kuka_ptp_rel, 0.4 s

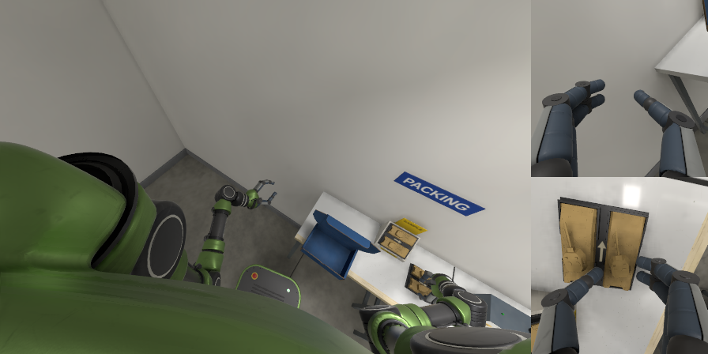R joints 63 9 73 37 -61 103, 348 -627 39, 0 -11 -99, -100 1 0, 46, tips 0 -32 145, 12 31 146, -12 31 146. L joints 17 -14 101 55 -84 -33, 500 139 200, 81 -57 -15, -49 -50 -71, 40, tips 0 29 146, 12 -28 146, -12 -28 146. Torso joints 812. Base. Camera 97 23 964, 50 19 -84, 35 -94 0

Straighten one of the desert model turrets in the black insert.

R: PTP_REL {A1 -0.03, A2 0.06, A3 -0.22, A4 0.05, A5 0.15, A6 -0.09}
R: GRIP(42.7)
R: SET_thumb({thumb_x 0.0, thumb_y 3.3, thumb_z 0.0})
R: SET_index({index_x 0.0, index_y -3.1, index_z 0.3})
R: SET_middle({middle_x 0.0, middle_y -3.1, middle_z 0.3})
L: GRIP(40.2)
